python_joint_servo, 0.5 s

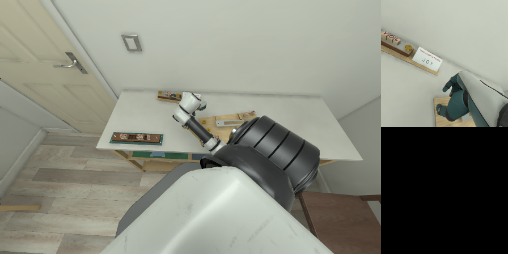R joints -2 17 110 -19 -94 67, 374 -403 98, 0 -2 -100, 38 -93 2, 20, tips 15 22 124, 15 71 125, 7 44 74, -10 40 66, -21 39 59. Torso joints 420. Base. Head -43 58. Camera 43 -51 708, 38 -35 -85, -68 -73 0
arm.servo_j([-0.033, 0.291, 1.922, -0.338, -1.641, 1.163])
arm.gripper.move(0.020)
arm.move_thumb(0.015, 0.022, 0.124)
arm.move_index(0.015, 0.071, 0.125)
arm.move_middle(0.007, 0.044, 0.074)
arm.move_ring(-0.010, 0.040, 0.066)
arm.move_little(-0.021, 0.039, 0.059)
torso.move(0.420)
base.move(0.000, 0.000, 0.000)
head.move(-0.746, 1.018)

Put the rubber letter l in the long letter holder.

arm.servo_j([-0.252, 0.713, 1.969, 0.026, -1.731, 1.610])
arm.move_ring(-0.010, 0.041, 0.066)
